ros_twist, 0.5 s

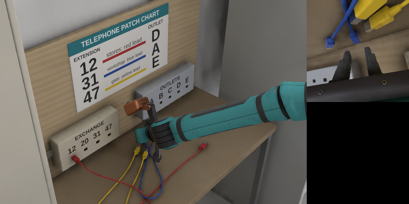R 747 319 43, 81 -11 -58, 14 99 0, 28. Camera -180 904 955, 67 -46 -58, -57 -82 0

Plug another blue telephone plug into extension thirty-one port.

twist: {linear: {x: -0.059, y: -0.037, z: 0.014}, angular: {x: 0.01, y: 0.00, z: -0.69}}
gripper: {position: 0.028}
